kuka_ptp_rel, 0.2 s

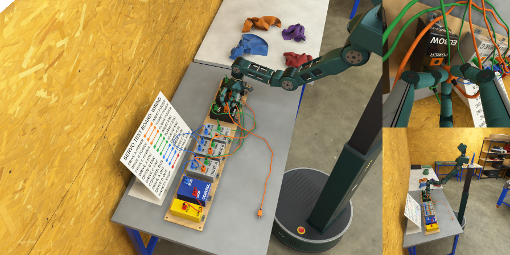R joints -19 35 58 -4 -89 -88, 535 242 116, -12 58 -80, -29 76 59, 8, tips 0 -5 147, 14 8 151, -14 8 150. Torso joints 806. Base. Camera -354 1190 1556, 49 -38 -78, -66 -75 -5

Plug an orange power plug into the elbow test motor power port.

PTP_REL {A1 0.43, A2 0.67, A3 0.35, A4 0.04, A5 -0.99, A6 -0.49}
GRIP(20.9)
